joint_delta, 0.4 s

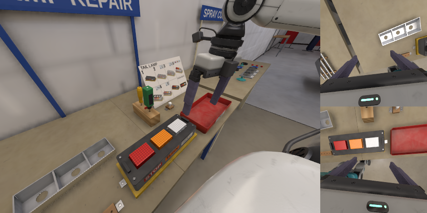R joints 9 116 17 122 127 -93 41, 307 -340 249, 5 6 -100, -8 -99 -6, 128. L joints 149 53 -128 94 -57 100 -147, 419 336 286, 0 0 -100, 0 -100 0, 128. Torso joints 391. Base. Camera 141 -49 474, 65 -45 -61, -57 -82 0

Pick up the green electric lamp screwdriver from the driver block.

R625442372490468509500500 L500500500500500500500500 B500500500
